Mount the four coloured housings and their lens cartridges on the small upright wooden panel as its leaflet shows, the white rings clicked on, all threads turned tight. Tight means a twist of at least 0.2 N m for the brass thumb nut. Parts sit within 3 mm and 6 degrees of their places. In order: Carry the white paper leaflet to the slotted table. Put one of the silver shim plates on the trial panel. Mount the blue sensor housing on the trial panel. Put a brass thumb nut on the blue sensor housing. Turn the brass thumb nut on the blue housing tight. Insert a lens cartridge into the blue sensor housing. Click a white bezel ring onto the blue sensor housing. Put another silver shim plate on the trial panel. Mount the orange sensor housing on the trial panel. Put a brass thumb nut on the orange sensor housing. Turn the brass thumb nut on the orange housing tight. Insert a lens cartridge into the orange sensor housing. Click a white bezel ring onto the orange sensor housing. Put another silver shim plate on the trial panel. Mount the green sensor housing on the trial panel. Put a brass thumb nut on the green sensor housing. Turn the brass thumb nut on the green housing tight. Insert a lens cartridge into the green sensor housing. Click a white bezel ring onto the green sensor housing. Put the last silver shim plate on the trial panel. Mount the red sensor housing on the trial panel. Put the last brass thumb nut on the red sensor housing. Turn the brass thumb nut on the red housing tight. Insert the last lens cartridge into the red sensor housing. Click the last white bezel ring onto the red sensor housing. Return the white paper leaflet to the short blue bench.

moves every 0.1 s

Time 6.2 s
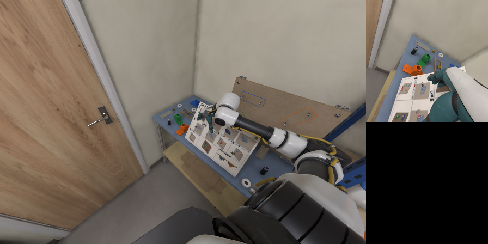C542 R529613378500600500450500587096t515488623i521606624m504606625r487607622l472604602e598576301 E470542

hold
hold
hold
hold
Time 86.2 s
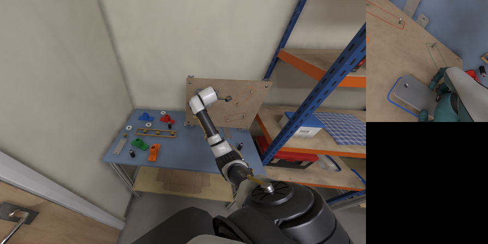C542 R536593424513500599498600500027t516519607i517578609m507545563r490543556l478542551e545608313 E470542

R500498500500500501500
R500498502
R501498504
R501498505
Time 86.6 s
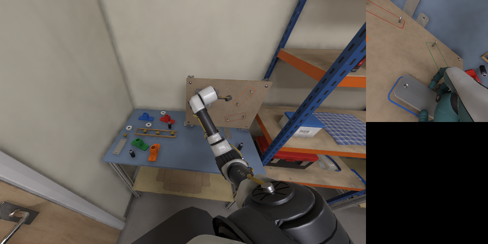C542 R537593426513500599498600500027t516519607i517578609m507545563r490543556l478542551e544608314 E470542

R501498505
R500498505
R500498504
R500498504
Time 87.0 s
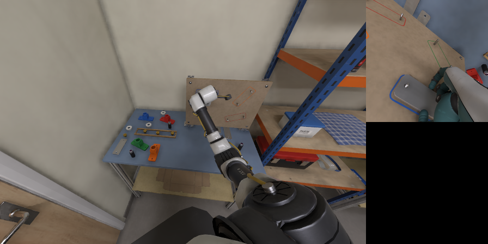C542 R537593428513500599498600500027t516519607i517578609m507545563r490543556l478542551e544607315 E470542

R500498504
R500498505
R500498504
R500498498
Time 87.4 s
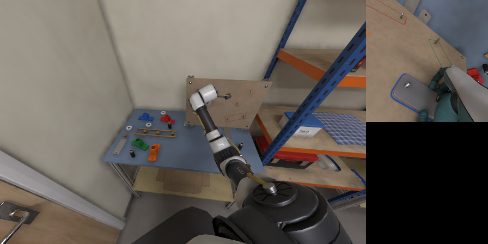C542 R537593430513501599498600500027t516519607i517578608m507545563r490543556l478542551e543606317 E470542

hold
hold
R499498499
hold
hold
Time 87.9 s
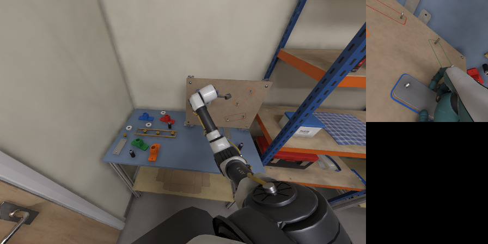C542 R537593429513500599498600500027t516519607i517578609m507545563r490543556l478542551e543606316 E470542

Rt502513495i502483494
Rt501506498i501492498
Rt500499500i500500501
Rt499498501i500503505
R500498498t499497502i499504506
Rt499497502
hold
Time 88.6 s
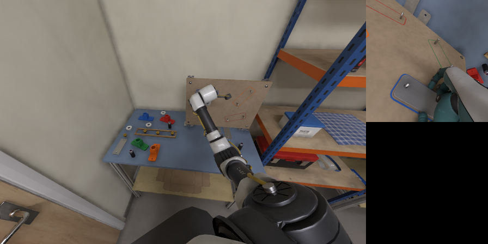C542 R537593429513500599497600500032t515516609i517580614m507545563r490543556l478542551e543606316 E470542

hold
Ri500502501
hold
Ri500502502
hold
R499499499i500502502
R499499497i500503501
R499499495
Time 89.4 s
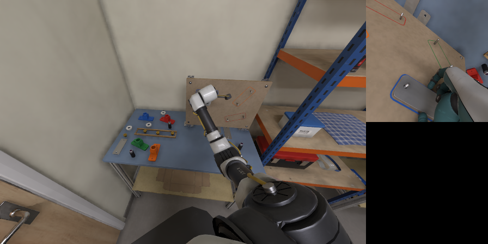C542 R537593429513500599497600500033t515515610i517582616m507545563r490543556l478542551e543606316 E470542

R498498487
R497498477t500498502i499498496m500499505r500498504l500499504
R497498470t500497502m500498507r500499503l500499503
R497498468m500498507r500498506l501498506
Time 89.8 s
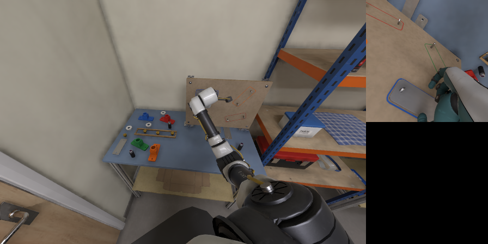C542 R536594421513500599497600500034t515514611i516581613m507544567r490542559l478541553e546609311 E470542

R497498476t500499500m500500506r500499504l500499503
R498498487m500500504r500500504l500500503
Rm500500503r500500502l500500502
Rr500500502
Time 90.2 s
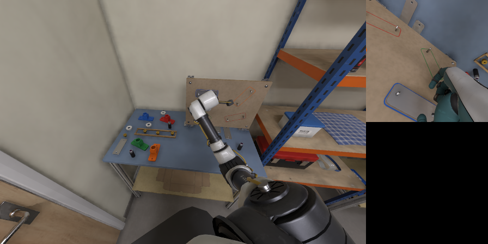C542 R536593416513500599497600500034t515513611i516581612m507543573r490541563l478540558e548612308 E470542

Rr500500502
Rl501500501
Rt501497504i500505506m499500507r500500501
Rt503489510i502513511m498507526
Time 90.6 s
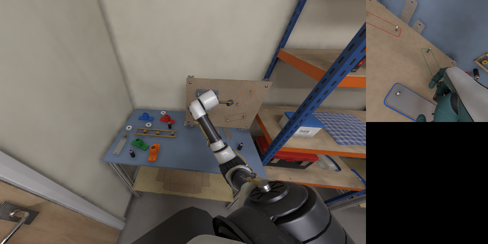C542 R536593416513500599497600500038t516511614i515585616m506543579r490541565l479539559e548612308 E470542

Rt500482512i505520511m499532545
Rt499481507i505518505m498556541r500499501
Rt501487502i506509501m499550522
Rt500494500i504503500m503529504
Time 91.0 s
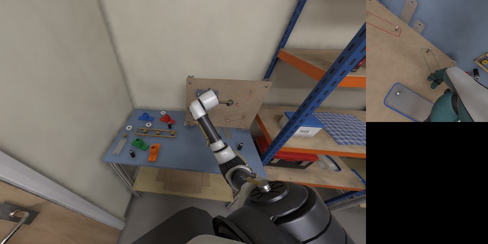C542 R536593416513500599497600500096t517490623i522605624m504597626r490540566l479539559e548612308 E470542

Rt499497499m502514499
Rm502507500
hold
R499498496501501501500t500512502i500492501m500489500
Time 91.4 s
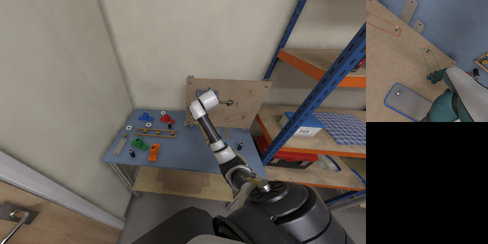C542 R536593416513500599497600500096t515487623i524606624m506606625r490540566l479539559e548612308 E470542

R499498486502502503500t500516502i500488501m500488500
R500498477503504507500i500487500m500488500
R503498475504507512500i500489500m500489500
R505498478504509516500i500495500m500495500
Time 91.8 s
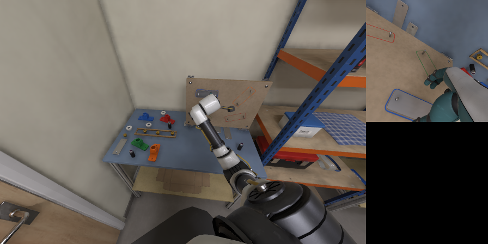C542 R537593408520498598486599505069t515505626i523589625m506589625r490540566l479539559e552614304 E470542

R507500482504511517500t500502498i500495500m500495500
R508502483504511517500t500501500i500496500m500496500r500500499
R510503484504512516500t500499500i500499500m500499500
R512504484503512516500t500506500i500497500m500497500
